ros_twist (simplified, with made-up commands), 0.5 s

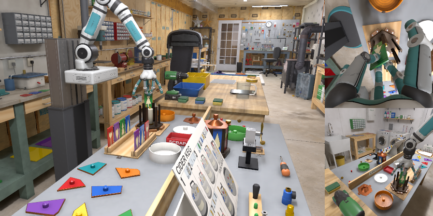R 455 51 214, 2 -3 -100, 51 -86 4, 2, tips 0 -7 145, 90 -29 144, 6 8 147, -6 8 147, -90 -29 145. Base. Camera 1043 -1468 554, -30 92 -26, 95 31 1

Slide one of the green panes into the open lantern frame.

twist: {linear: {x: 0.000, y: 0.000, z: -0.136}, angular: {x: 0.00, y: 0.00, z: 0.00}}
gripper: {position: 0.000}
thumb: {thumb_x: 0.000, thumb_y: 0.000, thumb_z: 0.000}
index: {index_x: 0.000, index_y: 0.000, index_z: 0.000}
middle: {middle_x: 0.000, middle_y: 0.000, middle_z: 0.000}
ring: {ring_x: 0.000, ring_y: 0.000, ring_z: 0.000}
little: {little_x: 0.000, little_y: 0.000, little_z: 0.000}
cmd_vel: {linear: {x: 0.000, y: 0.000}, angular: {z: 0.000}}
